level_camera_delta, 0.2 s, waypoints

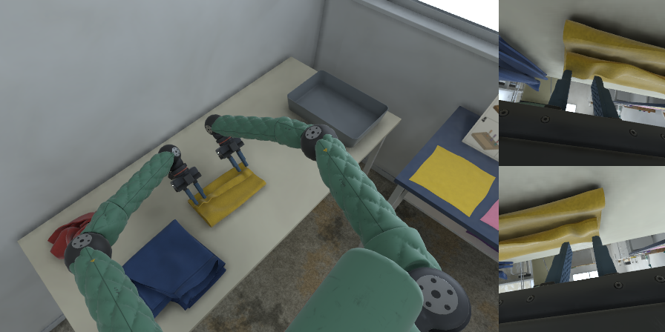R -37 1164 847, 52 65 -56, 73 0 69, 30. L -205 1166 687, 53 64 -56, 72 0 69, 30. Base. Camera 1219, 0 81 59, 100 1 0

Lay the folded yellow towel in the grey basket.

R493497511502500502507 L489497508502500502508 B500500500
